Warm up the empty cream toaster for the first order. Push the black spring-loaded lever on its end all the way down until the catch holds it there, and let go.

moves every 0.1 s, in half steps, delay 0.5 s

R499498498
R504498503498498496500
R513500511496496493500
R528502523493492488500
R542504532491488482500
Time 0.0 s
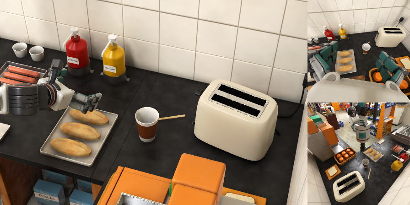C544 R448749519541552575580519443120e363627471

R551508541489484479500
R558510549487482475500
R560510554486482474500
R559510555485480472500
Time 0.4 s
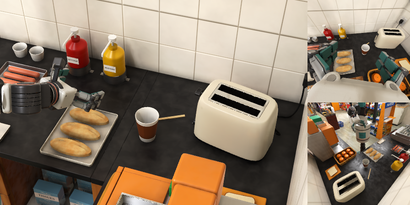C544 R452750522541552575583513446120e367627472

R559510555485484472500
R559512552486490474500
R557514551483502477500
R555516548480516479500
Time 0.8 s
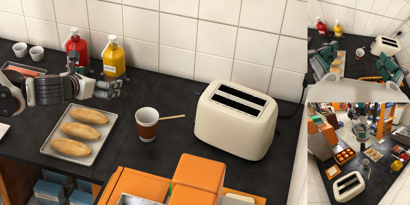C544 R465753533541553575590492457120e380630475

R554514546481522481500
R554514546479524482500
R557516547477526483500
R555516548476526485476
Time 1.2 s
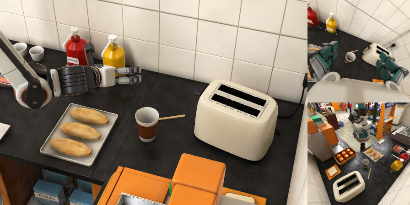C544 R479756545546553571589469466120e391633482

R554518546476524488500
R556518545474524489460
R557522544473526492460
R559524543472526494460
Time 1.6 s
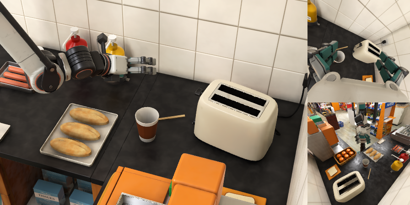C544 R492761557564556552576451458120e395637493

R558524541471524497472
R559528539470524500461
R559532534471526502500
R559534534472526503463
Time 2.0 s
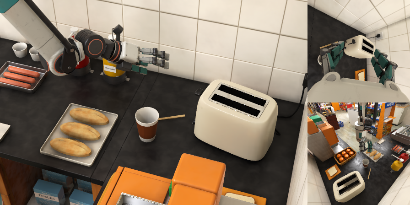C544 R504766568576558528564437457076e401644507

R557540531472524508500
R558546524473524510500
R552546513476522510500
R543544504481518510500
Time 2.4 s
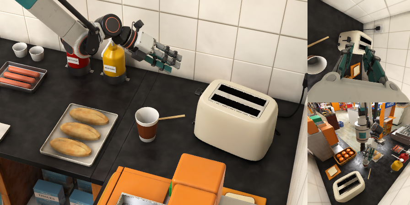C544 R518773578579561500556427461024e408656521

R530536497486512508500
R519526492491508505500
R509514491
R506506494498502501500
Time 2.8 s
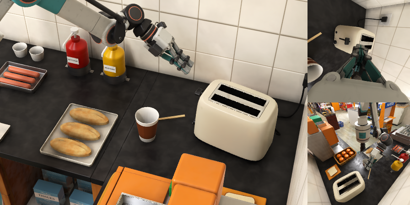C544 R531784584572564473555423467000e418676534

hold
hold
hold
hold
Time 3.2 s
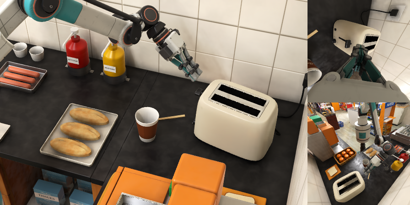C544 R536791584567564463556423469000e423687537

hold
R497494495
hold
R499494494
R500496496
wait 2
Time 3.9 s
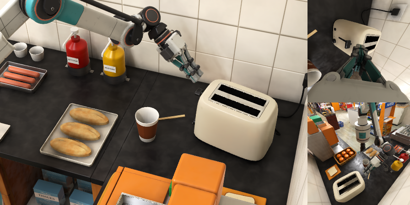C544 R536791584567564462556423469000e423687538

R502506495503500501500
R507518492
R507534492
R503544494
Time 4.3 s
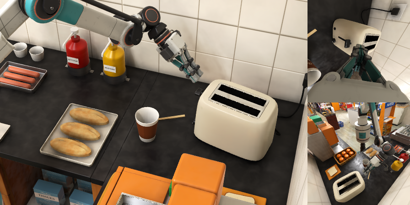C544 R536791583567564463556423469000e423687537

R502548495
R500548496
R498548496
R497548499
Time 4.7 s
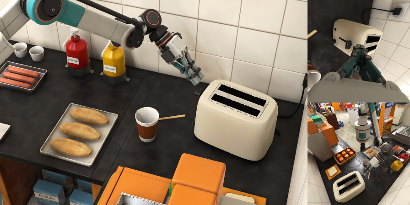C544 R537796583567565463557424469000e425690538

R497552499
R497554499
R497550499
R497542499
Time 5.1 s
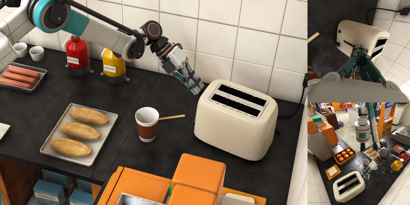C544 R538807582567564463556423469000e427698540

R497532499
R497522499
hold
R498500496
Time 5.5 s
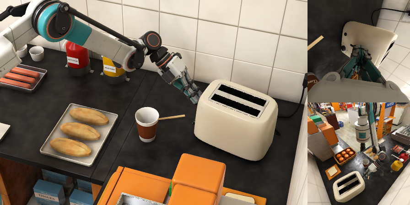C544 R538817582568564463556423469000e429707541

hold
hold
R495482498
R488462502
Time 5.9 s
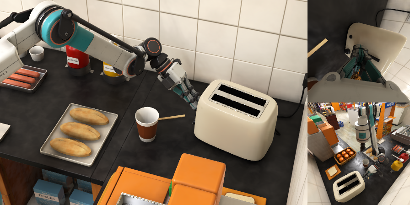C544 R538822583567564463556423469000e429711542

R477440508
R465426514500500500540
R451420524
R443422530500500500540
R444432527500502500540
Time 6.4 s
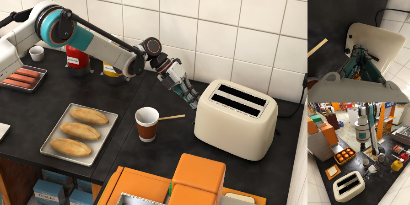C544 R537820583567564463556424469000e428707542

R451446524500500500540
R466460516500498500540
R474472511498498501540
R486484503498500501540
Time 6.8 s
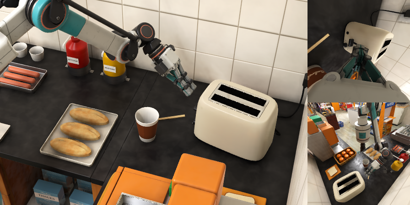C544 R528804588567565463557424469006e421692542

R496494500500500500529
R501496497
hold
hold
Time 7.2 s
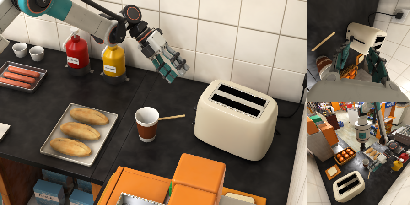C544 R518794593567565464557424469082e415684543

hold
hold
hold
hold
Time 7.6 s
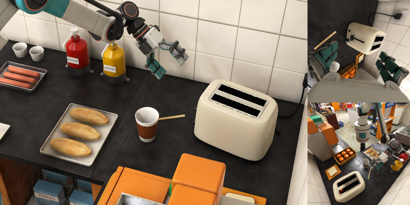C544 R518793593567565463557424470120e415684543

hold
hold
hold
hold
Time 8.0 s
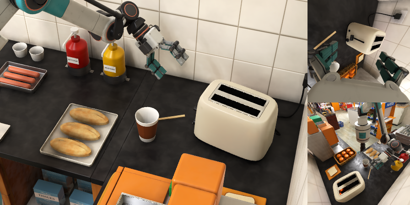C544 R517793593567565463557424470120e415684543

hold
hold
hold
hold
